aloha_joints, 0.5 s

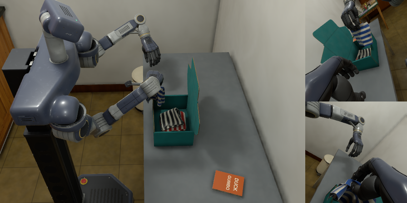R joints -70 46 44 96 16 -94 -50, 378 207 1050, 5 37 -93, 12 92 37, 1, tips 15 39 123, 22 55 125, 5 55 124, -13 50 122, -28 51 109. L joints 88 63 -57 69 103 -107 -82, 373 467 1001, 8 -19 -98, -40 89 -21, 47, tips 15 -16 125, 21 -77 126, 4 -78 125, -13 -78 122, -28 -80 109. Torso joints 611. Base. Camera 351 -947 2044, 2 72 -69, 100 -3 0
[1.530, 1.096, -1.003, 1.209, 1.792, -1.864, -1.439, 0.48, 0.015, -0.016, 0.125, 0.021, -0.077, 0.126, 0.004, -0.078, 0.125, -0.013, -0.078, 0.122, -0.028, -0.080, 0.109, -1.229, 0.802, 0.771, 1.681, 0.276, -1.648, -0.875, 0.01, 0.015, 0.039, 0.123, 0.022, 0.055, 0.125, 0.005, 0.055, 0.124, -0.013, 0.050, 0.122, -0.028, 0.051, 0.109, 0.611, 0.000, 0.000, 0.000]

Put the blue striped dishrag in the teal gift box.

[1.531, 1.095, -1.003, 1.210, 1.793, -1.864, -1.438, 0.48, 0.015, -0.016, 0.124, 0.021, -0.077, 0.126, 0.004, -0.078, 0.125, -0.013, -0.077, 0.122, -0.028, -0.080, 0.109, -0.984, 1.031, 0.631, 1.198, 0.186, -1.667, -1.018, 0.00, 0.017, 0.052, 0.118, 0.020, 0.045, 0.121, 0.005, 0.051, 0.123, -0.013, 0.050, 0.121, -0.028, 0.051, 0.109, 0.610, 0.000, 0.000, 0.000]
